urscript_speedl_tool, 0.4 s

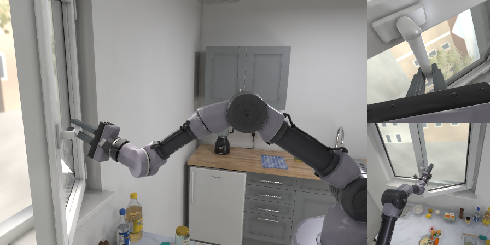R -338 202 845, -87 -31 38, 36 -93 9, 17. Camera 1873, 0 22 98, 100 -1 0

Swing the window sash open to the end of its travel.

speedl(in_tool([-0.036, 0.022, -0.040, 0.02, 0.12, 0.04]), a=5)
rq_move(255)
